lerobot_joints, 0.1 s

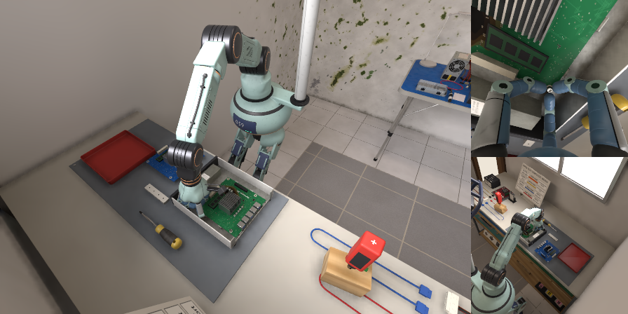R joints -18 47 70 -3 53 21, 579 198 20, 3 1 -100, 100 -1 3, 12, tips 0 -14 133, 13 7 133, -12 7 133. Torso joints 261. Base. Camera 823 570 703, -54 -44 -72, -61 79 -3
{"j1.pos": -18.2, "j2.pos": 46.7, "j3.pos": 70.2, "j4.pos": -3.2, "j5.pos": 53.3, "j6.pos": 20.5, "grip.pos": 9, "thumb_x.pos": 0.0, "thumb_y.pos": -14.1, "thumb_z.pos": 132.6, "index_x.pos": 12.5, "index_y.pos": 6.8, "index_z.pos": 132.9, "middle_x.pos": -11.9, "middle_y.pos": 7.0, "middle_z.pos": 132.6, "t1.pos": 261.2, "forward.pos": 0.0, "left.pos": 0.0, "turn_left.pos": 0.0}

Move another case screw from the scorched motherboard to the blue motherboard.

{"j1.pos": -18.2, "j2.pos": 47.0, "j3.pos": 70.1, "j4.pos": -3.2, "j5.pos": 53.0, "j6.pos": 20.5, "grip.pos": 9, "thumb_x.pos": 0.0, "thumb_y.pos": -14.4, "thumb_z.pos": 132.9, "index_x.pos": 12.6, "index_y.pos": 6.8, "index_z.pos": 133.0, "middle_x.pos": -12.1, "middle_y.pos": 7.1, "middle_z.pos": 132.7, "t1.pos": 261.1, "forward.pos": 0.0, "left.pos": 0.2, "turn_left.pos": 0.0}
